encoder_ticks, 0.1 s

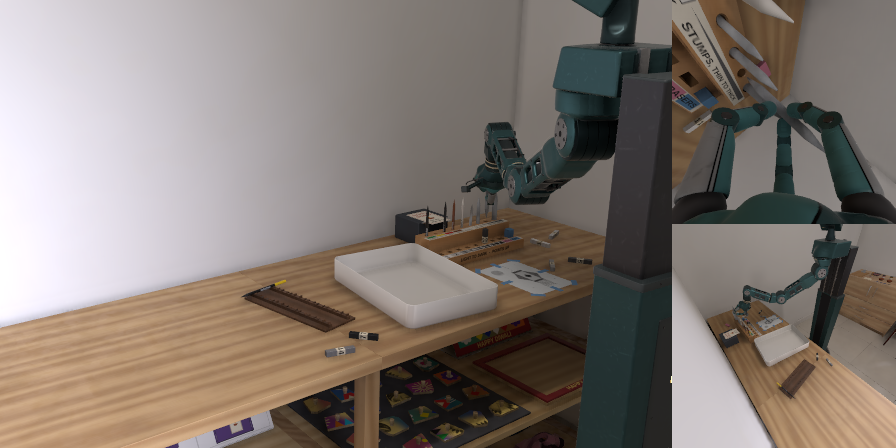R joints 25 52 62 -2 -101 10, 692 -311 167, 66 -47 -59, 48 -34 81, 14, tips 0 -19 152, 11 6 154, -12 7 155. Torso joints 630. Base. Camera -958 1201 747, 82 -49 -30, -51 -86 0
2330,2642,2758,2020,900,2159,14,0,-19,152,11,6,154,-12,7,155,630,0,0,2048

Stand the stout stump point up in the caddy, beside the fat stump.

2330,2639,2756,2020,905,2162,0,0,-19,153,-2,-1,147,2,-1,147,630,0,0,2048
